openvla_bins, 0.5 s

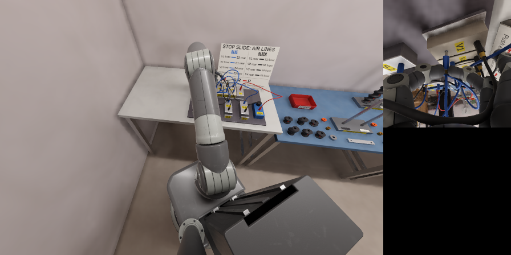R 175 -303 955, 52 57 64, 45 -82 36, 4, tips 0 -16 159, 30 94 176, 0 11 162, -30 94 176. Base. Head -27 57. Camera 1545, 0 -54 -84

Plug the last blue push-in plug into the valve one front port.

131 132 131 128 128 128 0 128 128 128 128 128 128 128 128 128 128 128 128 128 128 128 128 128
